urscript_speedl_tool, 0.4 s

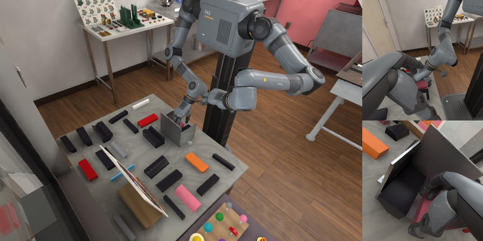R 50 808 811, 0 100 0, -73 0 -69, 64, tips 17 7 124, 27 87 125, 6 87 124, -13 40 66. L 194 541 675, 24 86 45, 81 8 -59, 96, tips 17 13 122, 29 -106 123, 6 -107 125, -18 -107 121. Base. Camera 854, 4 69 72, 100 -6 0

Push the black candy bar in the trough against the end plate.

speedl(in_tool([0.012, 0.000, -0.001, 0.00, 0.00, 0.00]), a=5) # right
rq_move(87) # right
set_thumb([0.000, 0.000, 0.000]) # right
set_index([0.000, 0.000, 0.000]) # right
set_middle([0.000, 0.000, 0.000]) # right
set_ring([0.000, 0.000, 0.000]) # right
speedl(in_tool([0.000, 0.000, 0.000, 0.00, 0.00, 0.00]), a=5) # left
rq_move(0) # left
set_thumb([0.000, 0.000, 0.000]) # left
set_index([0.000, 0.000, 0.000]) # left
set_middle([0.000, 0.000, 0.000]) # left
set_ring([0.000, 0.000, 0.000]) # left
set_base([0.000, 0.000, 0.000])
